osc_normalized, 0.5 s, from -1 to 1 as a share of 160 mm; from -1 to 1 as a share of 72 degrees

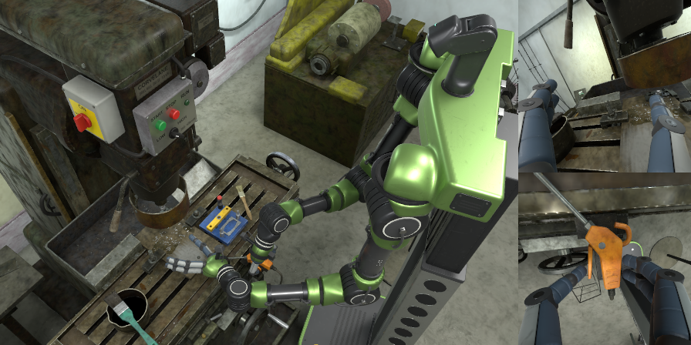R 403 182 11, 3 -15 -99, -22 -97 14, 51, tips 0 -35 145, 12 33 147, -12 33 146. L 624 301 140, 99 -3 12, 2 -90 -43, 126, tips 0 76 146, 12 -74 147, -12 -74 147. Base. Camera 147 871 1355, 24 -60 -77, -93 -38 1

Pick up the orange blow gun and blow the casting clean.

[0.000, 0.000, 0.000, 0.000, 0.000, 0.000, 0.19, 0.000, 0.000, 0.000, 0.000, 0.000, 0.000, 0.000, 0.000, 0.000, 0.108, -0.016, -0.252, 0.015, 0.014, -0.001, -1.00, 0.000, 0.000, 0.000, 0.000, 0.000, 0.000, 0.000, 0.000, 0.000, 0.000, 0.000, 0.000]
